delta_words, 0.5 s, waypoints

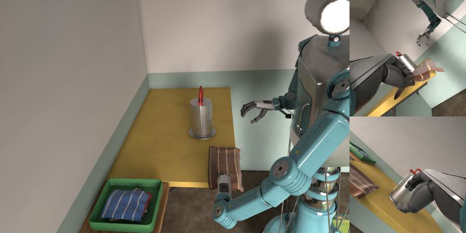R 314 747 1278, -67 74 2, -74 -67 2, 49, tips 15 15 124, 21 79 125, 4 79 125. L 141 857 934, 4 64 76, -4 77 -64, 1, tips 14 -36 126, 21 -52 126, 4 -52 126. Base. Camera 865, -4 48 87, 100 8 0

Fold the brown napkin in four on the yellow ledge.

R right 0 open 1t500500500i500500500m500500500 L up 5 away 5 tipaway 0 close 1t503476492i498514495m500507497 B500500500
